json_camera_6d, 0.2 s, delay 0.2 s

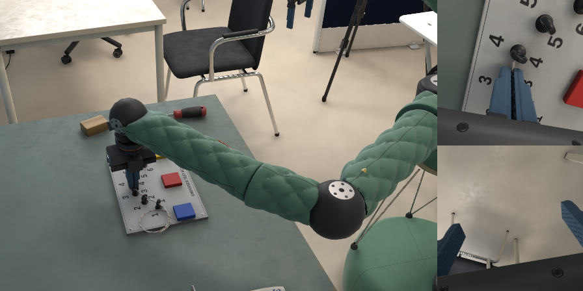R 273 -430 1800, -3 80 60, -60 47 -65, 110. L -216 95 1339, -5 77 64, 92 -21 33, 2. Camera 1724, 4 -80 -60
{"right": {"position": [0.273, -0.430, 1.800], "rotation": [0.799, 0.383, -0.463, -0.600, 0.467, -0.649], "gripper": 0.110}, "left": {"position": [-0.216, 0.095, 1.339], "rotation": [-0.392, -0.604, 0.694, 0.918, -0.212, 0.334], "gripper": 0.002}}

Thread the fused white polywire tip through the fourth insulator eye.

{"right": {"position": [0.273, -0.430, 1.800], "rotation": [0.799, 0.382, -0.463, -0.600, 0.468, -0.649], "gripper": 0.110}, "left": {"position": [-0.219, 0.091, 1.344], "rotation": [-0.243, -0.630, 0.738, 0.969, -0.122, 0.214], "gripper": 0.000}}
